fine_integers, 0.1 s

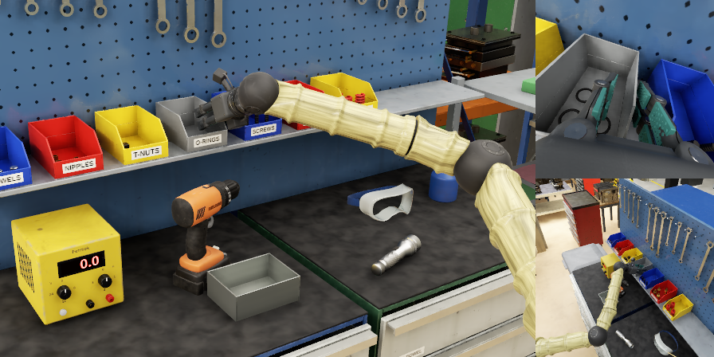R 840 -829 317, 62 -62 -47, -71 -71 0, 34. Camera 383 798 877, 18 -90 -39, -98 -20 2
84030,-82948,31730,22208,-9201,13292,3449

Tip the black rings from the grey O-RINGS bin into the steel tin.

84026,-82969,31677,22216,-9217,13286,3449
